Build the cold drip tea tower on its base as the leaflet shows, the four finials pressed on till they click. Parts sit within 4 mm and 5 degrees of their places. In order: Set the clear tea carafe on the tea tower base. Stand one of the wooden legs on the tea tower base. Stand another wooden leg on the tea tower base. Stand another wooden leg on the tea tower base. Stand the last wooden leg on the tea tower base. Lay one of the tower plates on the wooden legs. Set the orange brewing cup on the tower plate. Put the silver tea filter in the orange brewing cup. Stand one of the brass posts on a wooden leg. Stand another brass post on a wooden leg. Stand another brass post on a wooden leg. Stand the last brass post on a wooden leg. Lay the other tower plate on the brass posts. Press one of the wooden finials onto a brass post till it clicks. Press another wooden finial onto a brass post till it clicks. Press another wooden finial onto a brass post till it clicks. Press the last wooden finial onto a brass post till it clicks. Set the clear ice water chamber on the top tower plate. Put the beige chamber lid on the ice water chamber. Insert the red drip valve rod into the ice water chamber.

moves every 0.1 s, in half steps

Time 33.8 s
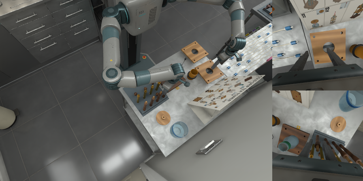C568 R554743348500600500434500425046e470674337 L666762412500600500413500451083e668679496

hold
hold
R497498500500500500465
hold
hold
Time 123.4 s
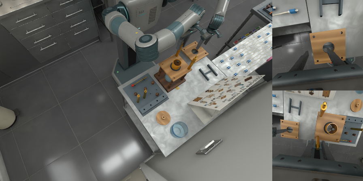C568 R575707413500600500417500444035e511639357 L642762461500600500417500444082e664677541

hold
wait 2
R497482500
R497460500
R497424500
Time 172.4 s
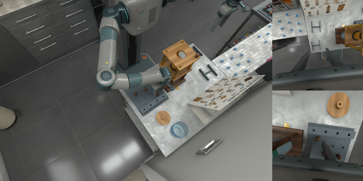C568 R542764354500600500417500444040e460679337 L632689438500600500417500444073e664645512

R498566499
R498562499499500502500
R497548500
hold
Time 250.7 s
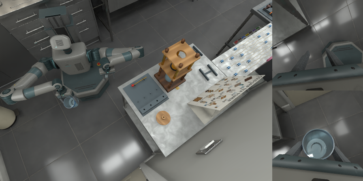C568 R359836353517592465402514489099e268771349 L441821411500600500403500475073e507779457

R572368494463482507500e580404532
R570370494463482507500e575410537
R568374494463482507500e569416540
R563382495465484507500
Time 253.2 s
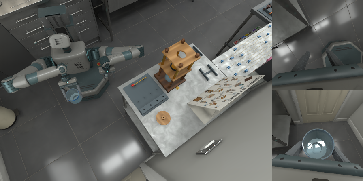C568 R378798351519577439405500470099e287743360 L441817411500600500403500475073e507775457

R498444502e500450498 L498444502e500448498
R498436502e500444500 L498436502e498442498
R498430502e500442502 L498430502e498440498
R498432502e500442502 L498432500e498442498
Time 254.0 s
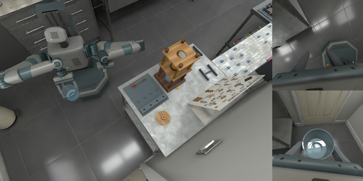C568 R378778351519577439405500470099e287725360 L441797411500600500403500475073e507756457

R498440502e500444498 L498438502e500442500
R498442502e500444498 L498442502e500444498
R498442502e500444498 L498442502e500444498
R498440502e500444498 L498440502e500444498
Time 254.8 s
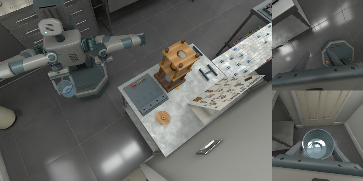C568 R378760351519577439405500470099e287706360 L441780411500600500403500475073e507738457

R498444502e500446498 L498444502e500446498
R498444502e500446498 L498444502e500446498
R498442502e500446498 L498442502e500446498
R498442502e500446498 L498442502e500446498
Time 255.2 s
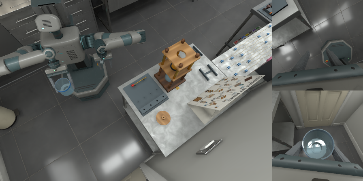C568 R378750351519577439405500470099e287697360 L441770411500600500403500475073e507729457

R498442502e500446498 L498442502e500446500
R498444502e500448498 L498444502e500446500
R498446502e500448498 L498444502e500448500
R498442502e500448498 L498442502e500446498
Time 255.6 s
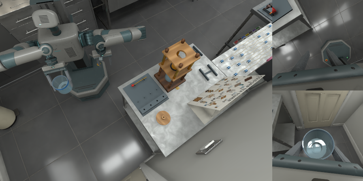C568 R378741351519577439405500470099e287688360 L441761411500600500403500475073e507720457

R498442502e500448498 L498442502e500446498
R498444502e500448498 L498444502e500448498
R498444502e500448498 L498444502e500448498
R498444502e500448498 L498444502e500446498
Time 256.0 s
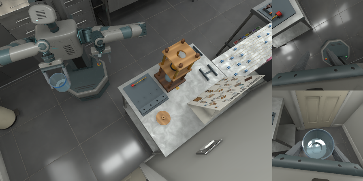C568 R378733351519577439405500470099e287680360 L441752411500600500403500475073e507711457

R498442502e500446498 L498442502e500446498
R498442502e500446498 L498442502e500446500
R498444502e500448498 L498444502e500446498
R498442502e500448498 L498444500e500446498
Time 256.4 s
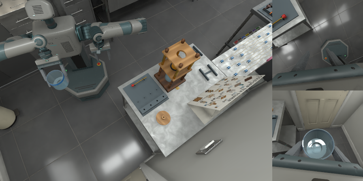C568 R378725351519577439405500470099e287671360 L441744411500600500403500475073e507702457

R498442502e500446498 L498444500e500446498
R498442502e500446498 L498444502e500446498
R498444502e500446498 L498444502e500446500
R498444502e500448498 L498442502e500446500
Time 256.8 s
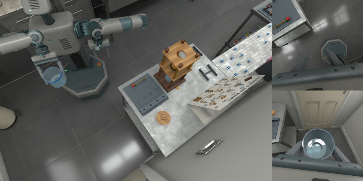C568 R378715351519577439405500470099e287662360 L441734411500600500403500475073e507693457

R498444502e500448498 L498444502e500448498
R498446502e500448498 L498446502e500448498
R498450502e501450496 L498452502e502450498
R498458502e501454494 L498458502e502454500
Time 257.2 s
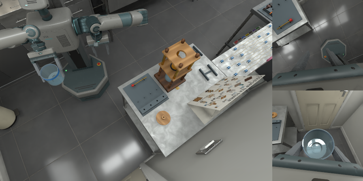C568 R378706351519577439405500470099e287653360 L442726411500600500403500475073e507685457

R498466502e501464494 L498466502e502462500
R496476501e501476496 L498474502e500474498
R496484501
L498490502
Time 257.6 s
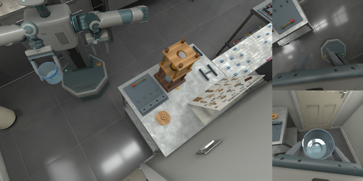C568 R378702351519577439405500470099e287648360 L442722411500600500403500475073e507680457

hold
hold
hold
hold
R498492502 L498492502
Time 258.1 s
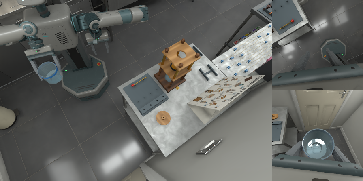C568 R378702351519577439405500470099e287648360 L442721411500600500403500475073e507679457

R498484502e502488498 L498482502e500486498
R497468504e502472498 L498468502e500470498
R497452504e500456498 L496452501e500454498
R497438504e500446500 L496438501e498446498
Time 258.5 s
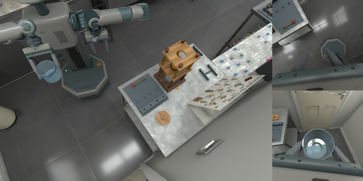C568 R378697351519577439405500470099e287644360 L442716411500600500403500475073e507676457

R498430502e500444502 L498432502e498442498
R498432502e500444500 L498434502e498444498
R498438502e500446500 L498438502e500444498
R498442502e500448498 L498442502e500446498
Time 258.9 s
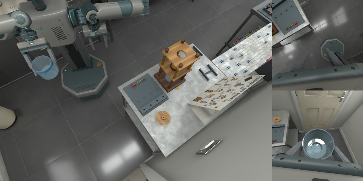C568 R378686351519577439405500470099e287635360 L442706411500600500403500475073e507666457

R498446502e500448498 L498446502e500448498
R496446501e500450498 L498446502e500448498
R496446501e500450498 L498448502e500450498
R496444501e500450498 L496446501e500448498
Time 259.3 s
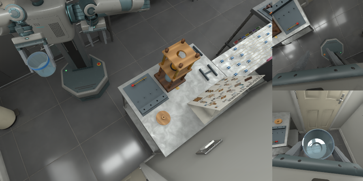C568 R378678351519577439405500470099e287626360 L442697411500600500403500475073e507658457

R498446502e500450498 L496446501e500448498
R498446502e500450498 L496446501e500448498
R498448502e502450498 L498448502e500450498
R498454502e503452494 L498454502e502452498
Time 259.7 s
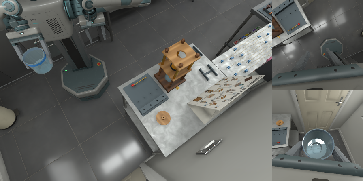C568 R378670351519577439405500470099e287618360 L442689411500600500403500475073e507649457

R497466504e503462494 L498466502e502464498
hold
hold
hold
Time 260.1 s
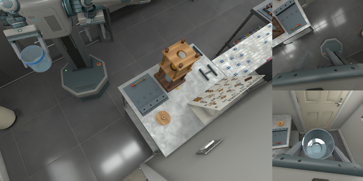C568 R378667351519577439405500470099e287613360 L442686411500600500403500475073e507644457

hold
R496496501 B500501500
B502505502
B504512504
B507520506
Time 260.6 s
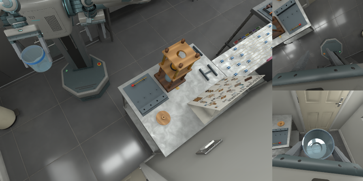C568 R379667351520577439405500470099e290613359 L442686412500600500403500475073e510644458

B509527508
B511533511
B512539513
B514545514
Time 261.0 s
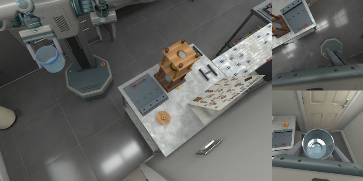C568 R399667351521577440406500467099e308613357 L460686414500600500404500472073e524644462

B515550516
B517555518
B518559519
B520563520
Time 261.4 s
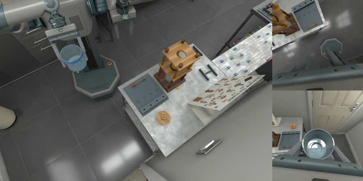C568 R429667353524577441408500462099e337613354 L487686419500600500406500467073e548644470

B520566521
B521568522
B522570522
B522571523
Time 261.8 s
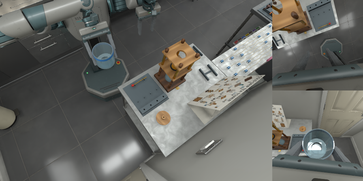C568 R467667358528577442410500456099e375613353 L520686427500600500408500461073e578644482

B522571523
B522571523
B522570522
B521568522
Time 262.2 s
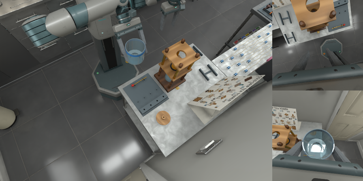C568 R501667364531577444413500451099e415613354 L551686436500600500410500456073e609644497

B520565521
B519562520
B518558519
B516554518
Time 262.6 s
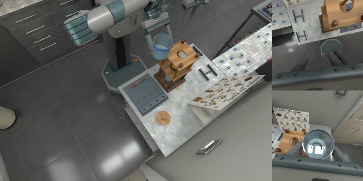C568 R540667374535577446416500445099e449613358 L585686449500600500414500450073e635644511

B515549516
L495498502 B514543513
B512537512
B510531510
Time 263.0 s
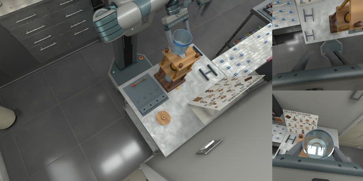C568 R564667382537577448419500442099e474613361 L605686459500600500416500446073e653644523

B508525508
B506518506
B503511504
hold
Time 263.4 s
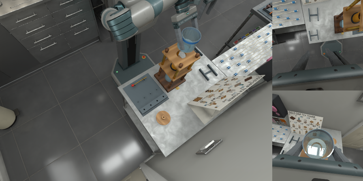C568 R575667385538577449420500440099e485613363 L614686463500600500417500445073e661644528

hold
hold
hold
hold
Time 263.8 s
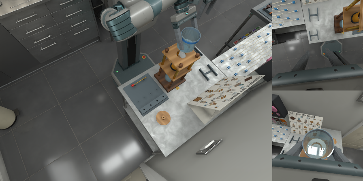C568 R573667385539577449420500440099e485613363 L613686463500600500417500445073e661644528

hold
hold
hold
hold
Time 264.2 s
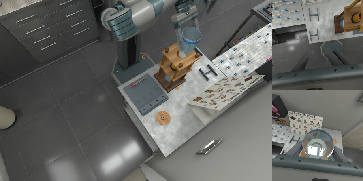C568 R574667385538577449420500440099e485613363 L614686463500600500417500444073e661644528

hold
hold
R497500501
R496510503
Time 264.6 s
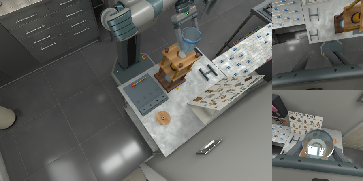C568 R574667385538577449420500440099e485613363 L614686463500600500417500445073e661644528

R495522502
R494538503
R495546504
R495546504
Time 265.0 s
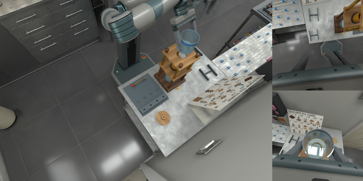C568 R574672385538577448420500440099e487615362 L614686463500600500417500445073e661644528

R495540504
R496532503
R496522503
R496516503
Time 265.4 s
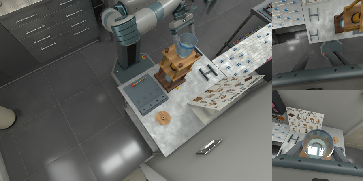C568 R574678386538577449420500440099e489617361 L614686463500600500417500445073e661644528

R496510503
hold
R496504500
hold
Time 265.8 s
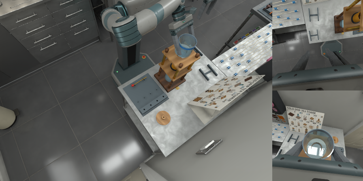C568 R574680386538577449420500440099e489618360 L614686463500600500417500445073e661644528

R496500500
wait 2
R497500501
R497502501
R497506501
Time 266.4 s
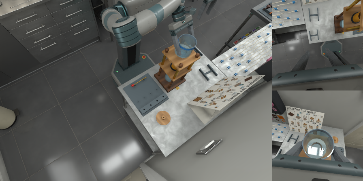C568 R574680386538577449420500440099e489619360 L614686463500600500417500445073e661644528

R496510503
R496512503
R496512503
R496512500
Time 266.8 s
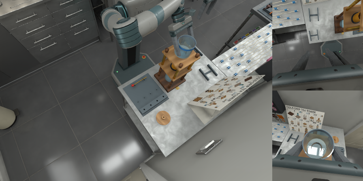C568 R574682386538577449420500440099e490619360 L614686463500600500417500445073e661644528

R496510500
R496512500
R497510501
R497512501
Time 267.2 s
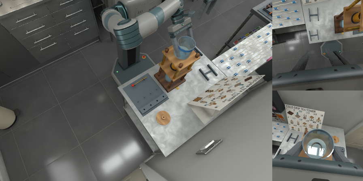C568 R574685386538577449420500440099e491621359 L614686463500600500417500445073e661644528

R497512501
R496512503
R496512503
R497510501
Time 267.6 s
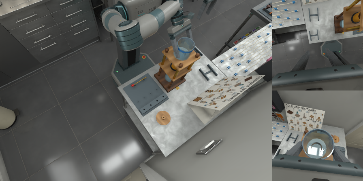C568 R574687386538577449420500440099e492622359 L614686463500600500417500445073e661644528

R497510501
R497508501
hold
hold
